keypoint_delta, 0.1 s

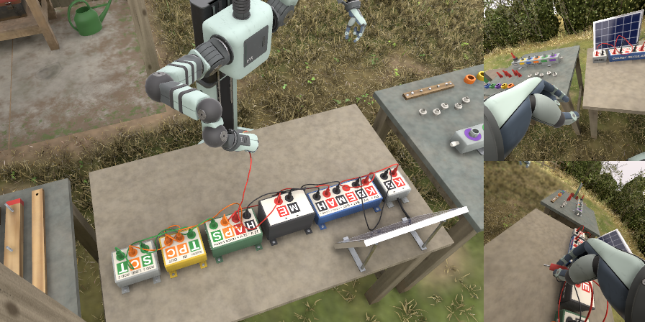R 15 965 751, -2 94 34, 99 -2 12, 1, tips 11 29 105, 14 48 106, 5 38 53, -9 36 47. L 465 984 1352, -32 84 -44, -82 0 58, 14, tips 13 -21 105, 12 -58 105, 6 -37 63, -8 -34 56. Base. Camera 1238, 0 81 58, 100 0 0

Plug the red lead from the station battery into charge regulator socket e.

R517446507507507479498507478t503514496i502487495m500500500r500500499 L500500500496500503504500498t500500500i500500500m500500499r500500500 B500500500
